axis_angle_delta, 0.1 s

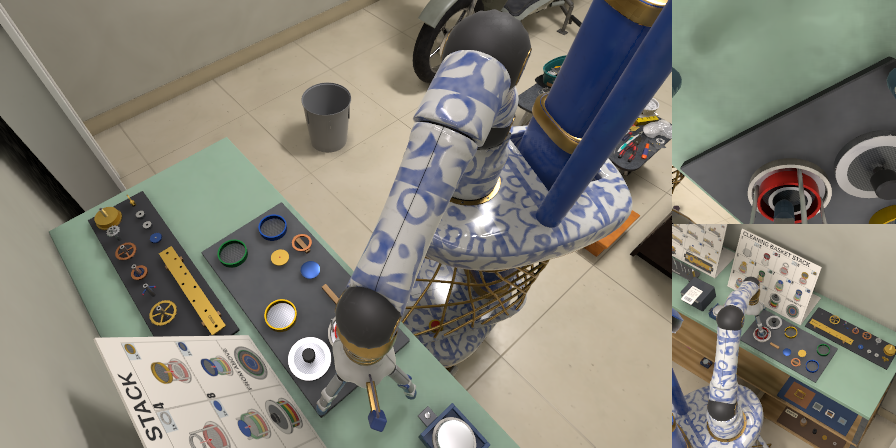R 413 351 33, 0 0 -100, 80 -60 0, 142, tips 0 -82 147, 71 41 147, -71 41 147. Camera 484 521 737, -13 -55 -83, -96 27 -3

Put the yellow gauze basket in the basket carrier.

position: 0.1 0.1 1.0; thumb: 0.0 0.0 0.0; index: -0.1 0.0 0.0; middle: 0.1 -0.1 0.0
